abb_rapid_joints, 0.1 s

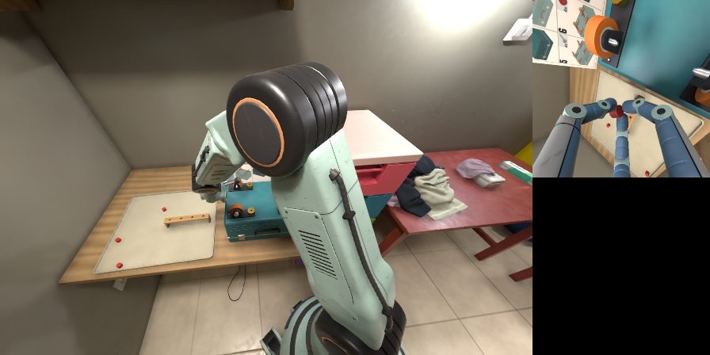R joints -11 19 115 -58 20 -74, 538 36 207, 49 -18 -85, -60 64 -48, 12, tips 0 -16 146, 9 5 144, -13 10 146. Torso joints 282. Base. Camera 38 161 757, 58 -44 -69, -60 -80 0
MoveAbsJ [-10.8,18.9,114.8,-58.0,20.0,-74.2], vmax, fine, tool0;
g_MoveTo 12.5;
Set_thumb [0.0,-15.9,146.0];
Set_index [8.8,5.3,143.8];
Set_middle [-13.4,9.7,146.1];
Set_torso [281.5];
Set_base [0.0,0.0,0.0];

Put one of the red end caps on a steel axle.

MoveAbsJ [-8.5,18.0,112.9,-43.2,24.0,-68.5], vmax, fine, tool0;
g_MoveTo 0.1;
Set_thumb [0.0,-12.7,144.9];
Set_index [8.6,5.1,143.7];
Set_middle [-9.8,4.9,143.9];
Set_base [0.1,0.1,0.0];
